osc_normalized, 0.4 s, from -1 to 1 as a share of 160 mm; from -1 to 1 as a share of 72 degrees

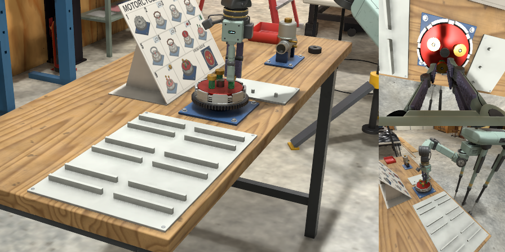R 645 209 104, 1 1 -100, 57 -82 0, 24. Base. Camera -447 1326 626, 69 -61 -40, -66 -75 2

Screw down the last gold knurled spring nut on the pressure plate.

[0.001, 0.025, 0.000, -0.001, 0.002, -0.658, 1.00, 0.000, 0.000, 0.000]
